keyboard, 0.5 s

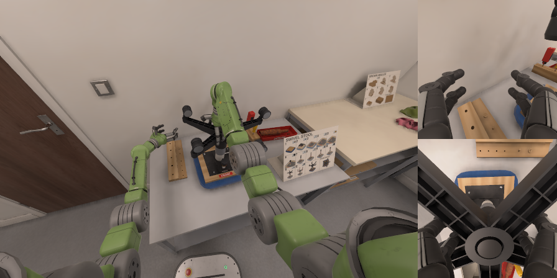R 44 537 564, -4 100 1, -27 -2 96, 126, tips 16 -69 144, 18 76 143, -18 49 146, -18 -43 146. L -251 592 660, 33 21 92, 94 0 -33, 83, tips 19 50 147, 18 -49 147, -18 -49 146, -18 49 147. Base. Camera 1550, 0 71 70, 100 0 0

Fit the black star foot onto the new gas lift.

R> x1 thumb 3 -16 -5 index 0 26 -13 middle 0 34 -4 ring 0 -40 -4
